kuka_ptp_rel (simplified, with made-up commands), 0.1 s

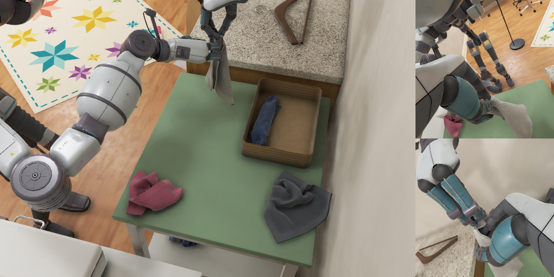R joints 102 30 -73 115 -153 58 -51, 757 173 298, 22 86 -46, 97 -25 0, 26, tips 21 35 154, 30 81 155, 5 82 155. L joints 145 20 -122 56 145 -115 -137, 789 174 353, 0 1 -100, 98 18 0, 0, tips 25 -51 152, 29 -71 155, 6 -64 152. Torso joints 406. Camera 1004 -855 1079, -16 63 -76, 97 23 -1

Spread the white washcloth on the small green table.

R: GRIP(26.7)
